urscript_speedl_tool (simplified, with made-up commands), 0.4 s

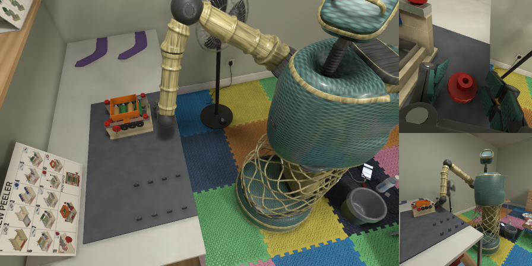R -245 969 890, -23 54 81, 96 0 27, 66. Base. Camera 1012, -3 81 59, 100 4 0

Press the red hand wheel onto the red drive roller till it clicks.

speedl(in_tool([0.001, 0.001, 0.008, -0.01, 0.00, 0.00]), a=5)
rq_move(105)
set_base([0.000, 0.000, 0.000])
